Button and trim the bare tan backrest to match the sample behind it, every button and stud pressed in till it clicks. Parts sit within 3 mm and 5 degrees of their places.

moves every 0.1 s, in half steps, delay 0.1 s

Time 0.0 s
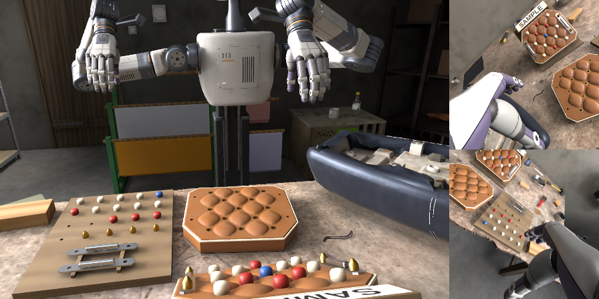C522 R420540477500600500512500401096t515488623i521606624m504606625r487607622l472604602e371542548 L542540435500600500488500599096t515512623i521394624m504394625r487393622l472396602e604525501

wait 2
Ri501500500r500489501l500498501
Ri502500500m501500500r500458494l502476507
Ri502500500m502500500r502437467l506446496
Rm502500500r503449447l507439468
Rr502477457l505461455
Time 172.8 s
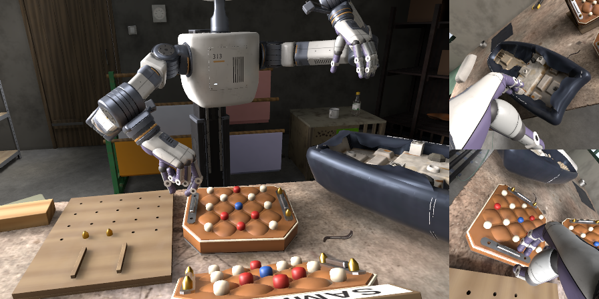C522 R471588409500600500598500482023t515528625i524566626m506565625r490540565l478539557e411566478 L586535479500600500462500592096t515512623i521394624m504394625r487393622l472396602e626527555

R424498470500542500500l500500502
R426504470500540500500
R426506470500540500500
R426510470500542500500
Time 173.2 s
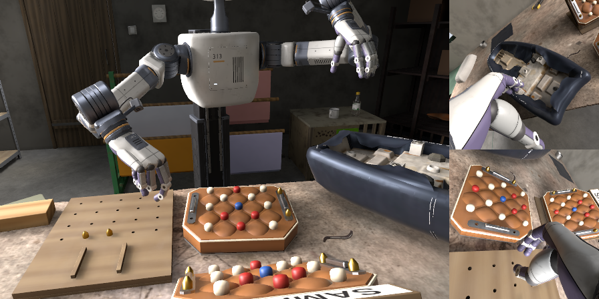C522 R457587403500600500590500455023t515528625i524566626m506565625r490540566l478539559e403565482 L586535479500600500462500592096t515512623i521394624m504394625r487393622l472396602e626527555

R426512470500542500500
R431516474500542500500
R439516477498540502500
R455516482498540502500
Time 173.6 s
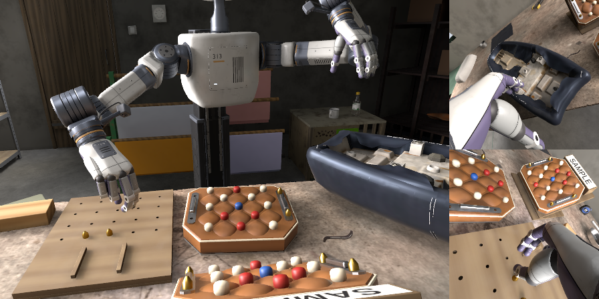C522 R442589398501600501573500432023t515528625i524566626m506565625r490540566l478539559e397564485 L586535479500600500462500592096t515512623i521394624m504394625r487393622l472396602e626527555

R469512486498538502500
R484508493500526500500
hold
R498500500
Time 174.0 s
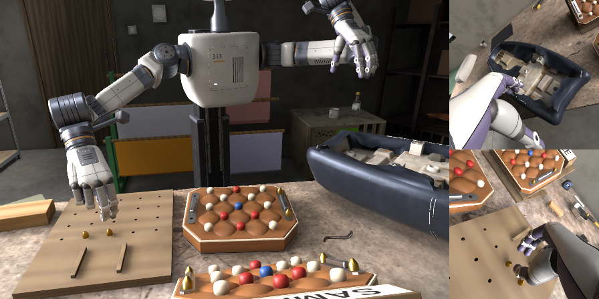C522 R435592395500600500554500416023t515528625i524566626m506565625r490540566l478539559e394565488 L586535479500600500462500592096t515512623i521394624m504394625r487393622l472396602e626527555

hold
hold
R500524500
R500546502
R500558502
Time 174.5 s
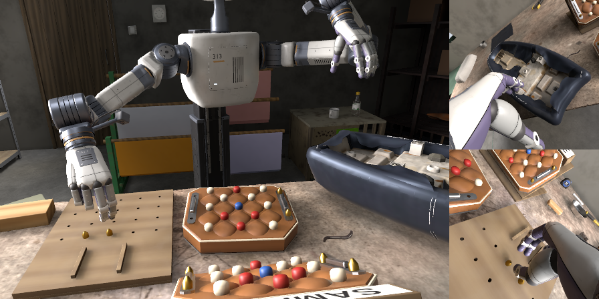C522 R435593395500600500554500416023t515528625i524566626m506565625r490540566l478539559e394565488 L586535479500600500462500592096t515512623i521394624m504394625r487393622l472396602e626527555

R500548500
R500536500
R502524500
hold
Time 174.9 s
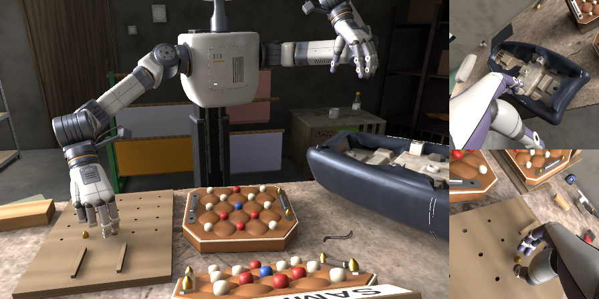C522 R435603395500600500554500416023t515528625i524566626m506565625r490540566l478539559e394569490 L586535479500600500462500592096t515512623i521394624m504394625r487393622l472396602e626527555

R500504500
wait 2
Rt500505500i500494500m500496500
hold
Rt500506500i500494500m500496500
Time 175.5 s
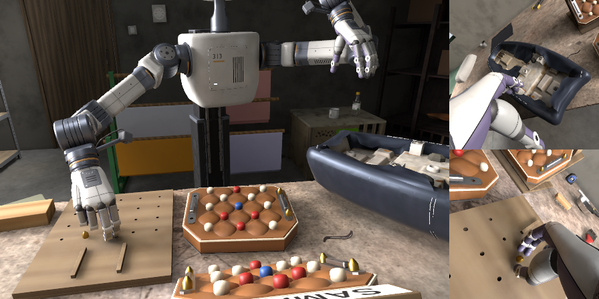C522 R435604395500600500554500416021t515528625i524565626m506565625r490540566l478539559e394569490 L586535479500600500462500592096t515512623i521394624m504394625r487393622l472396602e626527555

Rt500506500i500494500m500496501
Rt500506500i500494500m500496501
Rt500507500i500494500m500495500
Rt500508499i500493499m500494499
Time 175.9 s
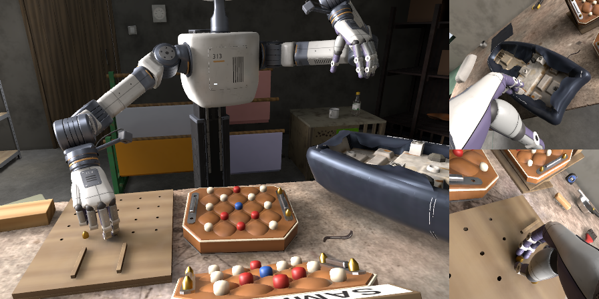C522 R435604395500600500554500416010t515533625i524557626m506559626r490540566l478539559e394569490 L586535479500600500462500592096t515512623i521394624m504394625r487393622l472396602e626527555

Rt501503499i500499499m500494499
Rt501507498i499497499m500499499
Rt501512497i499496498m500498498r500500498l501500499
R500500500t501512497r500500497l501500497
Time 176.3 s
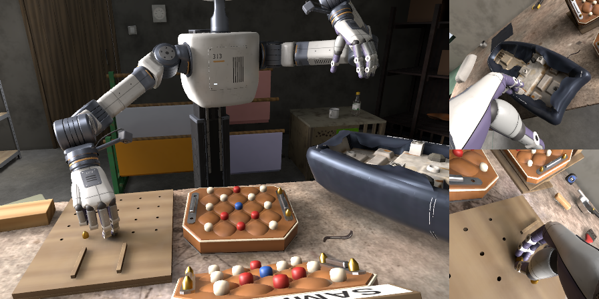C522 R435604395500600500554500416006t515534625i524555626m506555626r490540566l478539559e394569490 L586535479500600500462500592096t515512623i521394624m504394625r487393622l472396602e626527555

R500492500i499495498
R502476498500496500500t501509497m500496498r500500497l500500497
R502460498500490500500
R510444501500482500500r500500497l500501498
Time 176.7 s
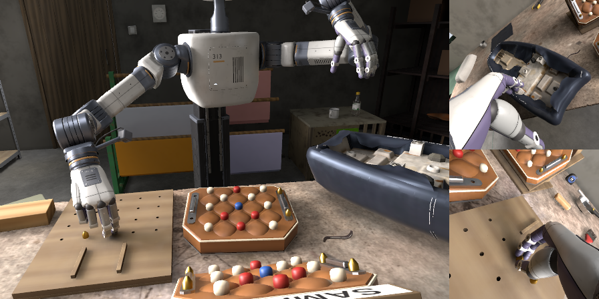C522 R435603395500600500555500416004t514537625i525555626m506557625r490540563l479539556e394568490 L586535478500600500462500592096t515512623i521394624m504394625r487393622l472396602e626527555

R526434503500472500500
R550434505500466500500
R572452508500462500500r500501499l500500499
R588474511500462500500
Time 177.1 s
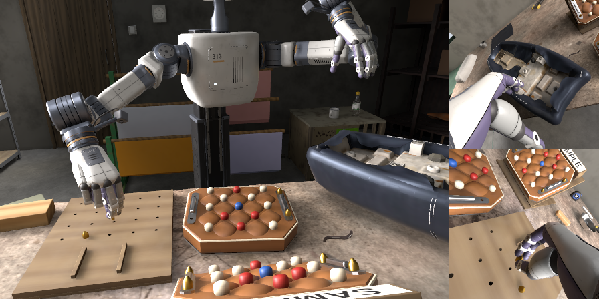C522 R440590395500600500568500427004t514537625i525555626m507557625r490540561l478540554e397565486 L586535479500600500462500592096t515512623i521394624m504394625r487393622l472396602e626527555

R596490511500462500500
R596500511500462500500t502509498r500501499
R596506511500462500500
R594510511500464500500
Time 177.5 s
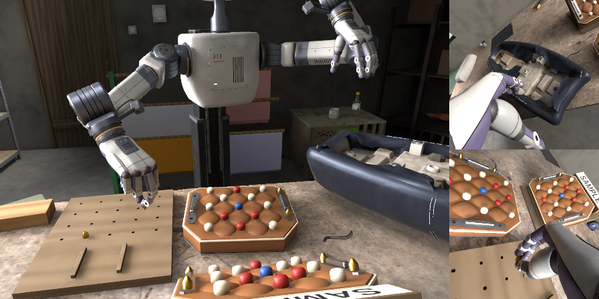C522 R458587397500600500585500447004t514537625i525555626m507557625r490541560l478540554e407565479 L586535479500600500462500592096t515512623i521394624m504394625r487393622l472396602e626527555

R590514511500464498500
R576516508500462498500
R558516507500462500500
R536510504500470500500
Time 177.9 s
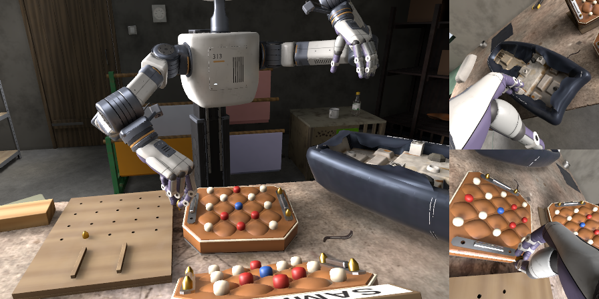C522 R475590400500600500595500470004t515537625i525555626m507557625r490542559l478540554e418565474 L586535479500600500462500592096t515512623i521394624m504394625r487393622l472396602e626527555

R516504503
R504500500
R500500500500500500500
hold
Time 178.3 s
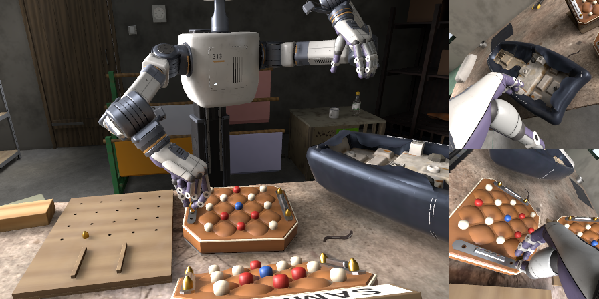C522 R480591400500600500599500483004t515537625i525555626m507557625r490542559l478540554e423564472 L586535479500600500462500592096t515512623i521394624m504394625r487393622l472396602e626527555

R500502500
R496510500
R494520500
R494524500
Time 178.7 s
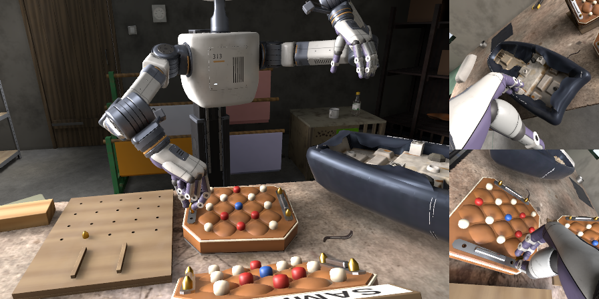C522 R480592400500600500599500483004t515537625i525555626m507557625r490542559l478540554e423564472 L586535479500600500462500592096t515512623i521394624m504394625r487393622l472396602e626527555

R498522500
R500518500
R500514500
R500514500
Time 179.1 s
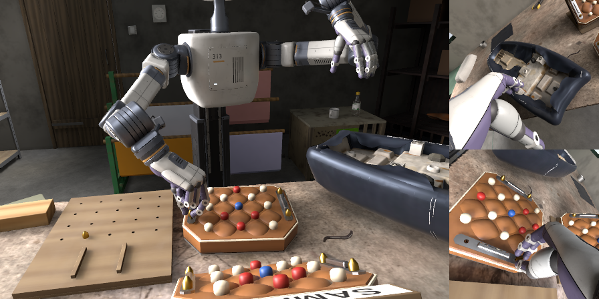C522 R479596400500600500599500483004t515537625i525555626m507557625r490542559l478540554e423566473 L586535479500600500462500592096t515512623i521394624m504394625r487393622l472396602e626527555

R500514500
R500510500
Rt501508498i498495499
Rm499497499
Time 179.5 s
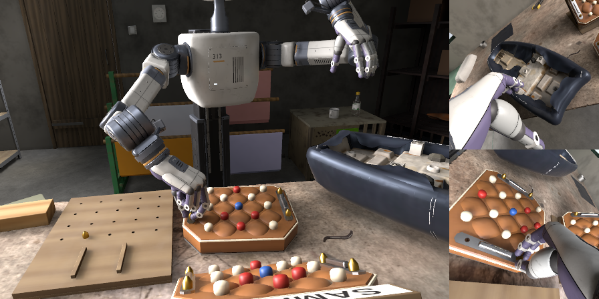C522 R479598400500600500599500483004t515537625i525555626m507556625r490542559l478540554e423567473 L586535479500600500462500592096t515512623i521394624m504394625r487393622l472396602e626527555

Rt501509497
hold
Rt501505499i499497499m500499500
Rt500500501i501500500m501500500
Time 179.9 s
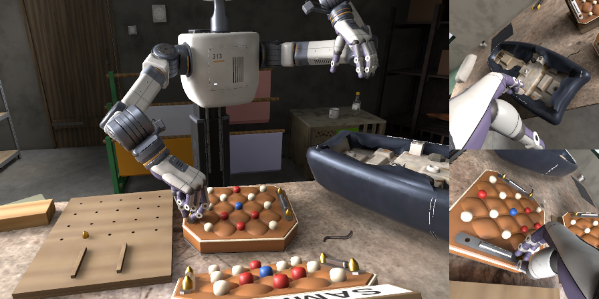C522 R479598400500600500599500483004t515537625i524555626m506556625r490542559l478540554e423567473 L586535479500600500462500592096t515512623i521394624m504394625r487393622l472396602e626527555

R500502498t500498500i500502500m501502500
R500500498t500496500i500504500m500505500
R500494500t500490499i500512500m500511500r500500502l500500501
R500486500t500491499i501514499m500512500r500499504l501499503
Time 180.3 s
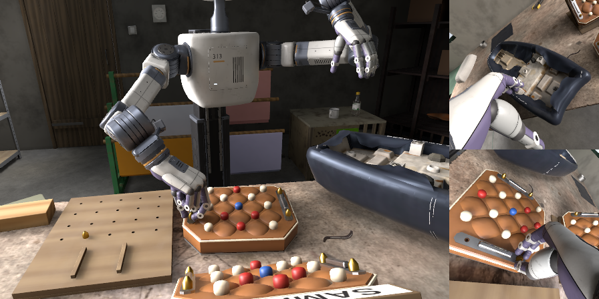C522 R479598400500600500599500483010t515533626i525558626m506559625r490542559l478540554e423567473 L586535479500600500462500592096t515512623i521394624m504394625r487393622l472396602e626527555

R494472500500504500500t500495499i499507499m500505500r500499505l501498503e488484497
R484458499500510500500i499501499r500499504l501499503
R458452494500518500500t500501500i499497500l500500502
R432460490500528500500t500501500r500500502l500500502
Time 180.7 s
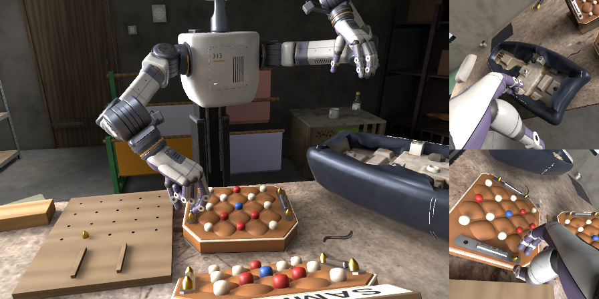C522 R477592400500600500598500479025t515527625i524567625m506567625r490540564l479539557e421565473 L586535479500600500462500592096t515512623i521394624m504394625r487393622l472396602e626527555

R409474487500536500500
R398488488500538500500l500500501
R396496488500538500500
R396500488500538500500
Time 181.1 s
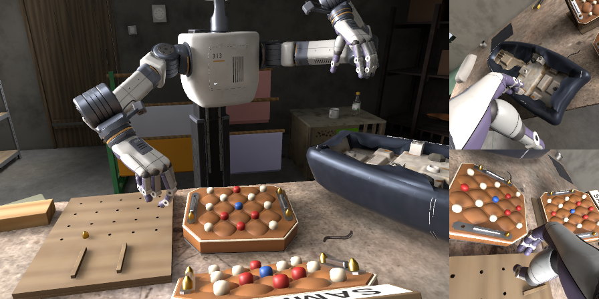C522 R459587398500600500590500457024t515527625i524566626m506566625r490540566l479539559e410563477 L586535479500600500462500592096t515512623i521394624m504394625r487393622l472396602e626527555

R399502486500536500500
R399506486500536500500
R399512486500538500500
R402520489500538500500
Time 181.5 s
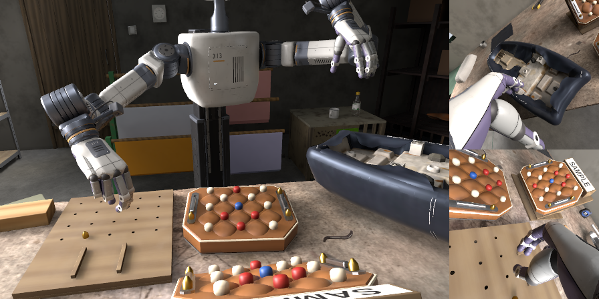C522 R439588395500600500576500435023t515527625i524566626m506566625r490540566l479539559e399563483 L586535479500600500462500592096t515512623i521394624m504394625r487393622l472396602e626527555

R416520489500538500500
R436520493500538500500
R460514494500528502500
R482506497500514502500
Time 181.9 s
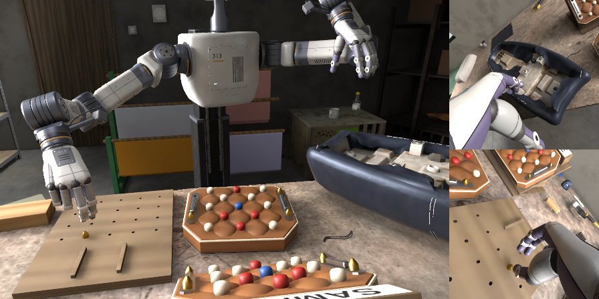C522 R424592393501600500557499418023t515527625i524566626m506566625r490540566l479539559e392562489 L586535479500600500462500592096t515512623i521394624m504394625r487393622l472396602e626527555

R496500498
R502500500500502500500
hold
hold
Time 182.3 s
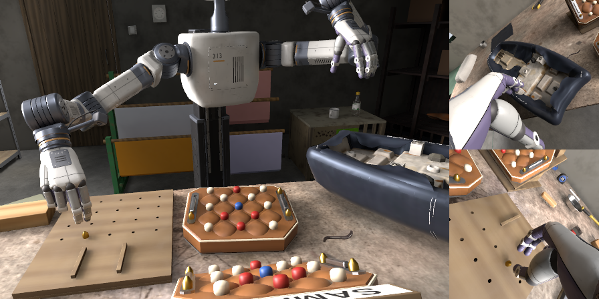C522 R423592393500600500554500416023t515527625i524566626m506566625r490540566l479539559e391562489 L586535479500600500462500592096t515512623i521394624m504394625r487393622l472396602e626527555

R500524502
R500548502
R502560502
R500548500
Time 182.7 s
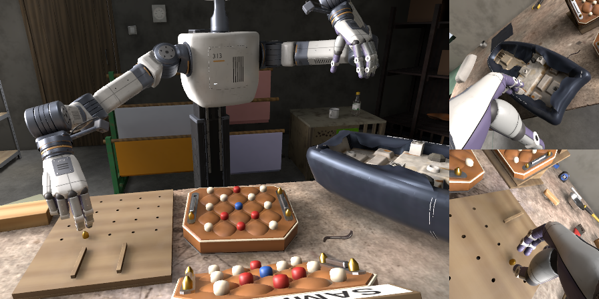C522 R423598393500600500554500416023t515527625i524566626m506566625r490540566l479539559e391564490 L586535479500600500462500592096t515512623i521394624m504394625r487393622l472396602e626527555

R500534502
R500522502
R500512500
hold
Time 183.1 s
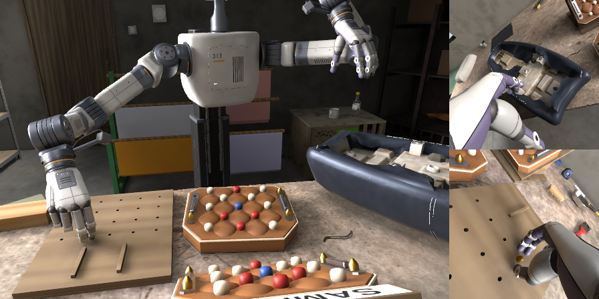C522 R423604393500600500554500416023t515527625i524566626m506566625r490540566l479539559e392567492 L586535479500600500462500592096t515512623i521394624m504394625r487393622l472396602e626527555

hold
R500504500
hold
Rt500506500i500494500m500496501
hold
Rt500506500i500493500m500495500
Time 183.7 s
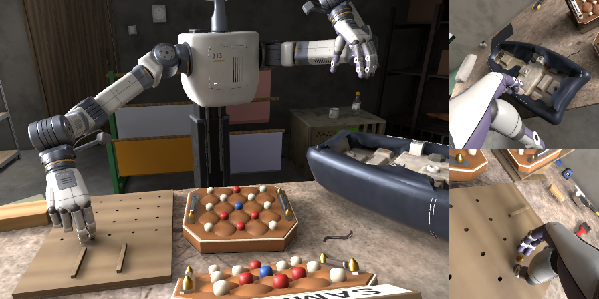C522 R423604393500600500554500416020t515528625i524563626m506565626r490540566l479539559e392567492 L586535479500600500462500592096t515512623i521394624m504394625r487393622l472396602e626527555

Rt500507499i500493499m500494499
Rt500507499i500494499m500494499
Rt500507500i500494500m500495500
Rt500505500i500495500m500496500
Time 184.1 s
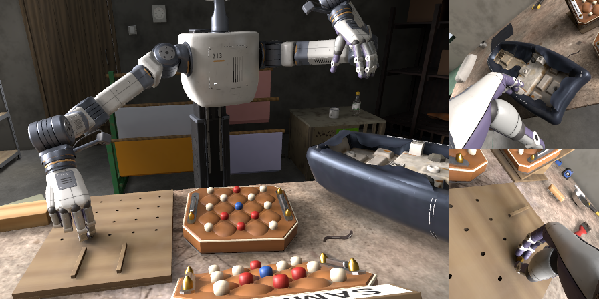C522 R423604393500600500554500416007t515534625i524555625m506558625r490540566l479539559e392567492 L586535479500600500462500592096t515512623i521394624m504394625r487393622l472396602e626527555

Rt500503499i499500500m500499500
Rt501507497i499499498m500498498r500500498l500501499
Rr500500497l501500497
R500500498t501509498i499496499m500496499l501500497
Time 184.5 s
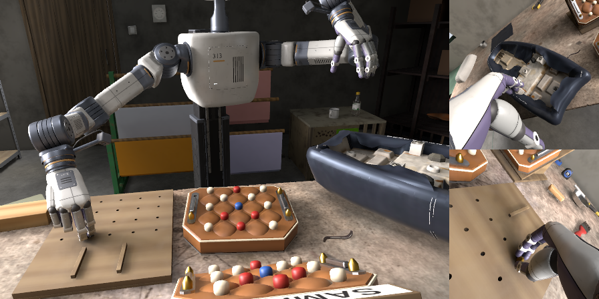C522 R423604393500600500554500416006t515535625i524554625m506557625r490540565l478539558e392567492 L586535479500600500462500592096t515512623i521394624m504394625r487393622l472396602e626527555

R502490498r500500497l501500498
R502474498500496500500m500495499r500500497l500501498
R502454502500492500500t500506498i499497499
R514438509500486500500r500501498
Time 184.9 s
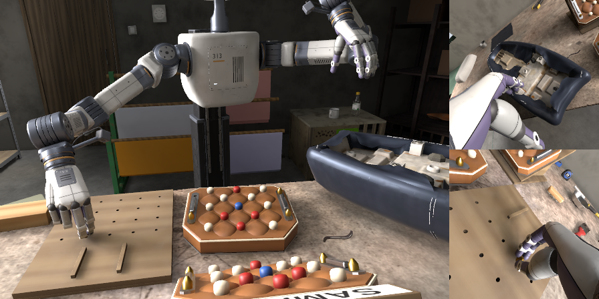C522 R423601393500600500555500416004t515536625i524554626m507557626r490540561l479540555e392566491 L586535478500600500462500592096t515512623i521394624m504394625r487393622l472396602e626527555

R533426520500478500500
R556436531500470500500e499480490
R578458542500466500500
R591482551500466500500
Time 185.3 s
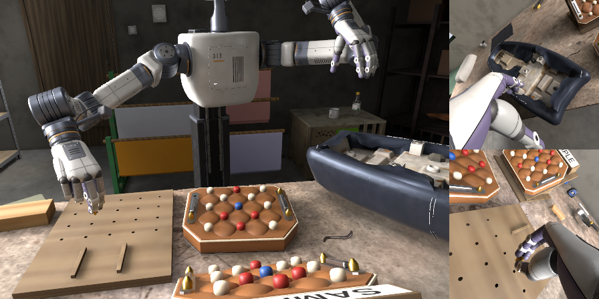C522 R430589398500600500568500426005t515535625i524554625m507557626r490541560l479540555e391562489 L586535479500600500462500592096t515512623i521394624m504394625r487393622l472396602e626527555

R595496553502466500500t501508498
R595500555502466498500t501507498
R595498553500468498500
R595502553500468498500
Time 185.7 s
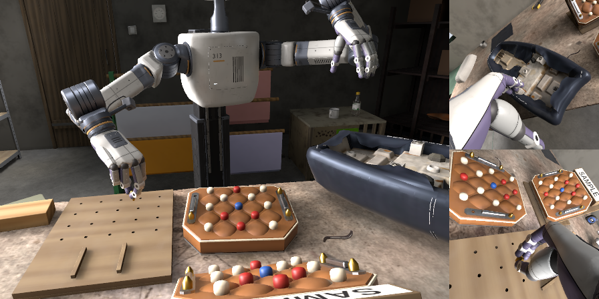C522 R449587408500600500583500444005t515535625i524554625m507557626r490541560l479540555e393564489 L586535479500600500462500592096t515512623i521394624m504394625r487393622l472396602e626527555

R595504553500466500500
R595508553502466500500
R591512551502468500500
R578516544502468500500
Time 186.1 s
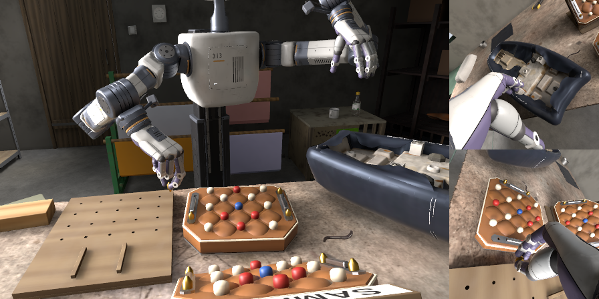C522 R468588419500600500593500464005t515535625i524554625m507557626r490541560l479540555e398568486 L586535479500600500462500592096t515512623i521394624m504394625r487393622l472396602e626527555

R562516535500466498500
R539512522500474498500
R518508509500486498500
R504502502500496500500
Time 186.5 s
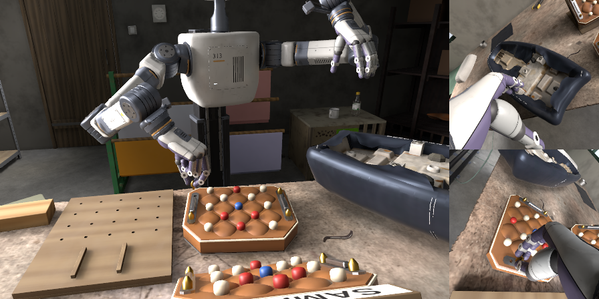C522 R479591425500600500599500483005t515535625i524554625m507557626r490541560l479540555e405571484 L586535479500600500462500592096t515512623i521394624m504394625r487393622l472396602e626527555

hold
hold
R498512500
R498522500t500506499
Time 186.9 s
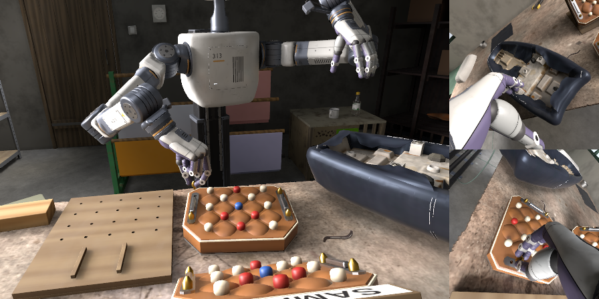C522 R479591425500600500599500484005t515535625i524554625m507557626r490541560l479540555e405571484 L586535479500600500462500592096t515512623i521394624m504394625r487393622l472396602e626527555

R498526500
R500520500
R500516500
R500514500
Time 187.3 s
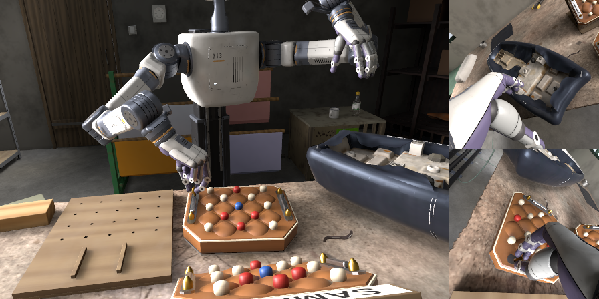C522 R479596425500600500599500484005t515535625i524554625m507557626r490541560l479540555e405572485 L586535479500600500462500592096t515512623i521394624m504394625r487393622l472396602e626527555

R500514500
R500514502
R500510502
hold
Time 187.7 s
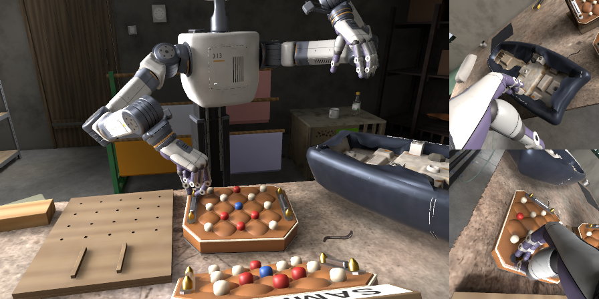C522 R479598425500600500599500484005t515535625i524554626m507556625r490541560l479540555e405573486 L586535479500600500462500592096t515512623i521394624m504394625r487393622l472396602e626527555

Rt500507498
Rt500508497m499496498
Rl500500499
Rt500504499i500499500m500498499
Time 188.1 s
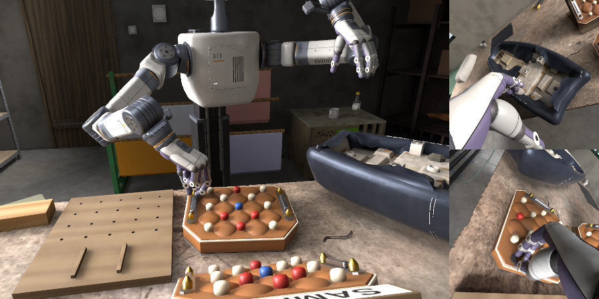C522 R479598425500600500599500484004t515536625i524554626m506556625r490541560l479540555e405574486 L586535479500600500462500592096t515512623i521394624m504394625r487393622l472396602e626527555

Rt500500501i500499500m501500500l500500501
Rt500497501i500502500m501502501l500500501
Rt500496500i500504500m500504500
Rt500491499i501512499m500511500r500500502l500500501
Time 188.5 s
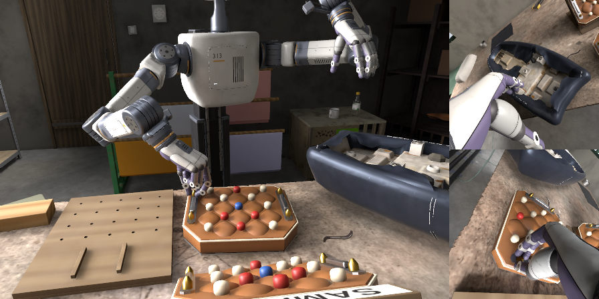C522 R479598425500600500599500484008t515533626i524555626m507558626r490541560l478540555e405574486 L586535479500600500462500592096t515512623i521394624m504394625r487393622l472396602e626527555

Rt500493499i500513499m500511499r500499503l500500502
Rt500496499i499508500r500499504
Ri499502500m500501500r500499503l500500502
R500494500t500501500
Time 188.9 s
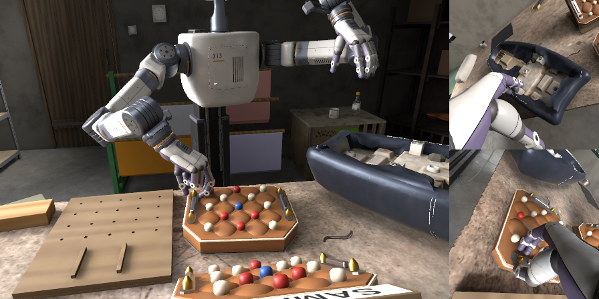C522 R479599425500600500599500483026t515527624i524568625m507568625r490540563l478540557e405574486 L586535479500600500462500592096t515512623i521394624m504394625r487393622l472396602e626527555

R500484500i500498500m500498500r500500502l500500502
R500472500i500499500
R500464500l501499502
R500468500l501499501
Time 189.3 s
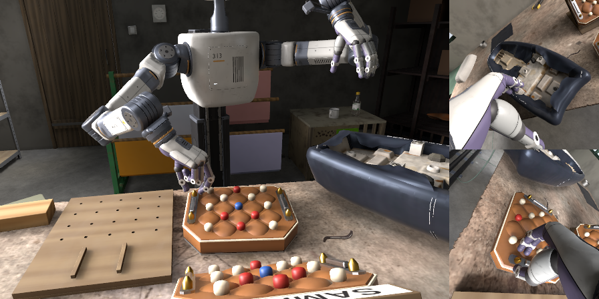C522 R479595425500600500599500484024t515527625i523566625m507567625r490540566l478540559e405573485 L586535479500600500462500592096t515512623i521394624m504394625r487393622l472396602e626527555

hold
hold
R500500498
hold
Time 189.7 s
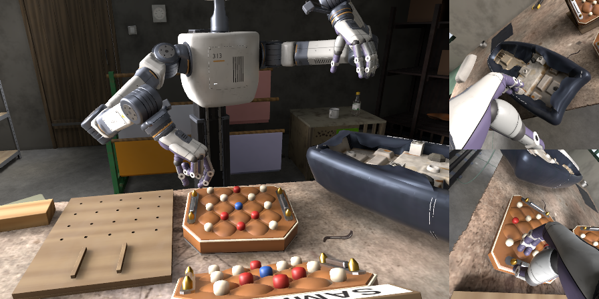C522 R479592425500600500599500483024t515527625i523566625m507566625r490540566l479539560e405571484 L586535479500600500462500592096t515512623i521394624m504394625r487393622l472396602e626527555

R504500500t500506499i500496500m500496500
R520498501
R544496502t500505500i500496500m500496500
R572494502t500503500i500495500m500496500
